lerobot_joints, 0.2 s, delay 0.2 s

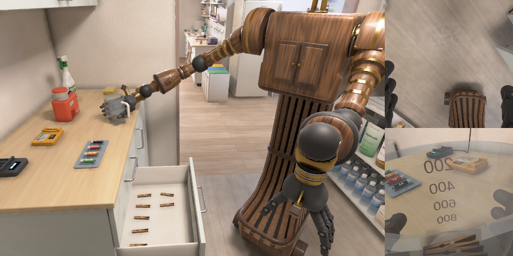R joints -6 59 59 -16 29 163, 571 -708 423, 97 3 -25, 2 -100 -2, 106, tips 0 -63 144, 23 62 146, 0 60 146, -23 60 147. L joints 50 0 60 -1 -110 91, 698 236 451, 0 1 -100, 1 -100 -1, 126, tips 0 76 145, 23 -74 147, 0 -74 147, -23 -74 147. Torso joints 781. Camera 1178 305 922, -69 -56 -46, -64 77 2
{"right_j1.pos": -6.4, "right_j2.pos": 58.6, "right_j3.pos": 59.3, "right_j4.pos": -16.0, "right_j5.pos": 28.7, "right_j6.pos": 163.1, "right_grip.pos": 84, "right_thumb_x.pos": 0.0, "right_thumb_y.pos": -62.9, "right_thumb_z.pos": 144.5, "right_index_x.pos": 23.0, "right_index_y.pos": 61.9, "right_index_z.pos": 146.4, "right_middle_x.pos": 0.0, "right_middle_y.pos": 60.4, "right_middle_z.pos": 146.4, "right_ring_x.pos": -23.0, "right_ring_y.pos": 60.3, "right_ring_z.pos": 146.8, "left_j1.pos": 50.0, "left_j2.pos": -0.2, "left_j3.pos": 59.5, "left_j4.pos": -0.5, "left_j5.pos": -109.5, "left_j6.pos": 90.5, "left_grip.pos": 100, "left_thumb_x.pos": 0.0, "left_thumb_y.pos": 76.1, "left_thumb_z.pos": 145.3, "left_index_x.pos": 23.0, "left_index_y.pos": -74.1, "left_index_z.pos": 146.5, "left_middle_x.pos": 0.0, "left_middle_y.pos": -74.1, "left_middle_z.pos": 146.5, "left_ring_x.pos": -23.0, "left_ring_y.pos": -74.1, "left_ring_z.pos": 146.5, "t1.pos": 781.3}

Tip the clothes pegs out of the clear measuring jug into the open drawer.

{"right_j1.pos": -6.8, "right_j2.pos": 58.6, "right_j3.pos": 59.9, "right_j4.pos": -15.4, "right_j5.pos": 28.3, "right_j6.pos": 162.7, "right_grip.pos": 84, "right_thumb_x.pos": 0.0, "right_thumb_y.pos": -63.6, "right_thumb_z.pos": 144.3, "right_index_x.pos": 23.0, "right_index_y.pos": 60.9, "right_index_z.pos": 146.4, "right_middle_x.pos": 0.0, "right_middle_y.pos": 60.8, "right_middle_z.pos": 146.3, "right_ring_x.pos": -23.0, "right_ring_y.pos": 60.7, "right_ring_z.pos": 146.8, "left_j1.pos": 50.0, "left_j2.pos": -0.2, "left_j3.pos": 59.5, "left_j4.pos": -0.5, "left_j5.pos": -109.5, "left_j6.pos": 90.5, "left_grip.pos": 100, "left_thumb_x.pos": 0.0, "left_thumb_y.pos": 75.3, "left_thumb_z.pos": 145.4, "left_index_x.pos": 23.0, "left_index_y.pos": -74.1, "left_index_z.pos": 146.5, "left_middle_x.pos": 0.0, "left_middle_y.pos": -74.1, "left_middle_z.pos": 146.5, "left_ring_x.pos": -23.0, "left_ring_y.pos": -74.1, "left_ring_z.pos": 146.5, "t1.pos": 781.3}
